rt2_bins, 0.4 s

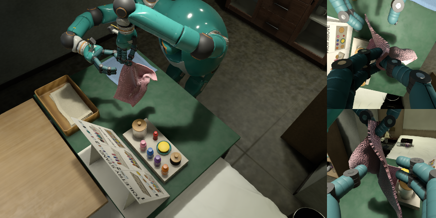R 544 61 313, -36 92 -18, 93 37 0, 42, tips 0 -30 145, 12 29 146, -12 29 146. L 518 115 364, 0 -1 -100, -98 -21 0, 0, tips 0 5 146, 12 -6 147, -12 -6 147. Base. Camera 942 719 1057, -43 -40 -81, -73 68 5

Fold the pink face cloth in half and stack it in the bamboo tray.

0 127 131 127 128 128 129 171 128 128 128 128 128 128 128 128 128 128 128 128 128 128 128 255 128 128 128 128 128 128 128 128 128 128 128 128
